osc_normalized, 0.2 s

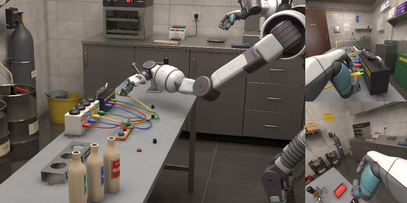R 600 -423 1186, 48 43 -76, 67 -74 0, 14, tips 24 34 133, 26 82 135, 9 54 92. L 924 288 865, 43 46 -78, 34 -88 -34, 2, tips 24 -41 133, 27 -71 135, 9 -55 78. Base. Camera -393 2462 1586, 44 -85 -28, -89 -46 1

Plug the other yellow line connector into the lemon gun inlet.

[0.000, 0.000, 0.000, 0.000, 0.000, 0.000, 0.77, 0.000, 0.000, 0.000, 0.000, 0.000, 0.000, 0.000, 0.000, 0.000, 0.016, 0.015, -0.111, 0.000, 0.000, 0.000, 1.00, -0.007, 0.019, 0.010, -0.003, -0.010, 0.008, 0.000, -0.005, -0.008, 0.000, 0.000, 0.000]
